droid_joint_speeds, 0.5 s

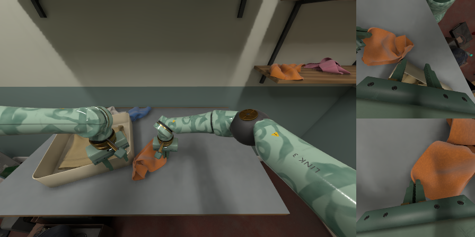R joints 91 -6 -116 62 -103 73 -130, 497 63 19, 1 5 -100, 3 100 5, 4. L joints 112 53 -117 124 115 -87 135, 393 228 137, -1 0 -100, -66 75 0, 46. Torso joints 330. Base. Head 0 40. Camera 154 1 556, 77 0 -64, 0 -100 0

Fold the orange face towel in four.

[0.39, 0.14, 0.09, 0.40, 0.06, 0.24, 0.25, 1.00, 0.00, 0.00, 0.00, 0.00, 0.00, 0.00, 0.00, 0.58, 0.000, 0.000, 0.000, 0.000, 0.00, 0.00]
